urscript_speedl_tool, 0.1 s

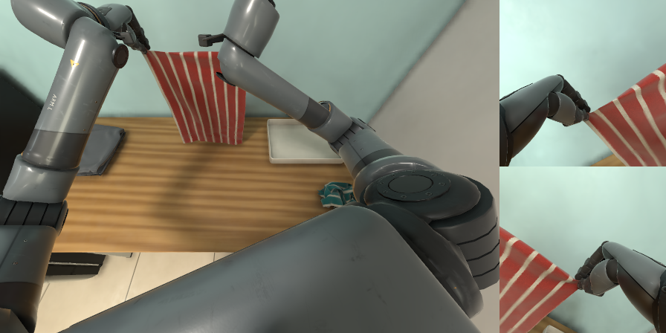R -14 220 531, 0 86 51, 0 -51 86, 0, tips 11 37 123, 24 48 124, 6 53 126, -13 47 121. L -301 218 538, 0 86 51, 0 51 -86, 0, tips 14 -40 124, 24 -51 125, 6 -50 124, -13 -47 121. Base. Head -22 58. Camera 1487, 0 85 53, 100 0 0

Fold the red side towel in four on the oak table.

speedl(in_tool([0.001, -0.101, 0.016, 0.07, -0.02, -0.02]), a=5) # right
rq_move(255) # right
set_thumb([0.000, 0.000, 0.000]) # right
set_index([0.000, 0.000, 0.000]) # right
set_middle([0.000, 0.000, 0.000]) # right
set_ring([0.000, 0.000, 0.000]) # right
speedl(in_tool([0.000, 0.100, 0.016, -0.09, 0.01, 0.00]), a=5) # left
rq_move(255) # left
set_thumb([0.000, 0.000, 0.000]) # left
set_index([0.000, 0.000, 0.000]) # left
set_middle([0.000, 0.000, 0.000]) # left
set_ring([0.000, 0.000, 0.000]) # left
set_base([0.000, 0.000, 0.00])
set_head([0.00, 0.00])
